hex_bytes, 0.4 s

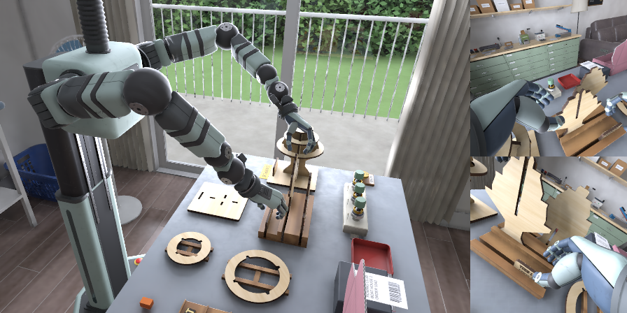R 111 623 760, 10 93 35, 96 -1 -27, 34, tips 13 16 104, 18 62 105, 3 62 105, -10 63 102. L 200 511 909, -20 76 -62, -96 -1 29, 35, tips 13 -16 104, 18 -63 105, 3 -63 105, -10 -64 102. Base. Camera 710, 1 51 86, 100 -1 0

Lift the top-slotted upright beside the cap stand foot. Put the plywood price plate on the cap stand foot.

8008008008008008009518008008008008008008008008008008008007FE80A854800800800908800800800800800800800800800800800800800800800
